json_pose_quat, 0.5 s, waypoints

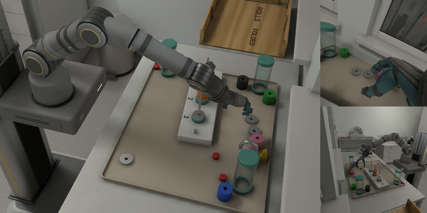R 669 58 107, 1 38 -93, 100 -4 -1, 47, tips 13 9 105, 20 69 105, 5 69 105. Base. Camera 687 -839 969, -20 68 -70, 96 28 0
{"arm": {"position": [0.669, 0.058, 0.107], "rotation": [0.137, -0.707, -0.680, -0.136], "gripper": 0.047, "thumb": [0.013, 0.009, 0.105], "index": [0.020, 0.069, 0.105], "middle": [0.005, 0.069, 0.105]}, "base": [0.000, 0.000, 0.000]}

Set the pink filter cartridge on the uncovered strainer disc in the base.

{"arm": {"position": [0.755, 0.011, 0.067], "rotation": [0.108, -0.802, -0.566, -0.156], "index": [0.020, 0.070, 0.105]}}
